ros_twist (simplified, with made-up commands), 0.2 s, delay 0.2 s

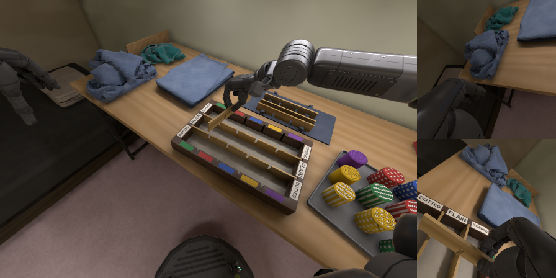R 532 -184 122, 7 4 -100, 81 58 8, 1, tips 15 40 124, 23 56 125, 7 55 125, -10 43 55, -22 42 51. L 497 284 237, 0 0 -100, -100 0 0, 96, tips 15 12 123, 21 -106 124, 4 -106 125, -13 -107 122, -28 -104 102. Base. Head -11 43. Camera 153 -16 468, 59 -14 -79, -19 -98 3

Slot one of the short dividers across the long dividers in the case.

right_twist: {linear: {x: -0.022, y: 0.076, z: -0.055}, angular: {x: 0.01, y: 0.02, z: 0.14}}
right_gripper: {position: 0.000}
right_thumb: {thumb_x: 0.000, thumb_y: 0.000, thumb_z: 0.000}
right_index: {index_x: 0.000, index_y: 0.000, index_z: 0.000}
right_middle: {middle_x: 0.000, middle_y: 0.000, middle_z: 0.000}
right_ring: {ring_x: 0.000, ring_y: 0.000, ring_z: 0.000}
right_little: {little_x: 0.000, little_y: 0.000, little_z: 0.000}
left_twist: {linear: {x: 0.001, y: 0.002, z: -0.001}, angular: {x: 0.00, y: 0.00, z: 0.00}}
left_gripper: {position: 0.096}
left_thumb: {thumb_x: 0.000, thumb_y: 0.000, thumb_z: 0.000}
left_index: {index_x: 0.000, index_y: 0.000, index_z: 0.000}
left_middle: {middle_x: 0.000, middle_y: 0.000, middle_z: 0.000}
left_ring: {ring_x: 0.000, ring_y: 0.000, ring_z: 0.000}
left_little: {little_x: 0.000, little_y: 0.000, little_z: 0.000}
cmd_vel: {linear: {x: 0.000, y: 0.000}, angular: {z: 0.00}}
head: {pan: 0.00, tilt: 0.00}
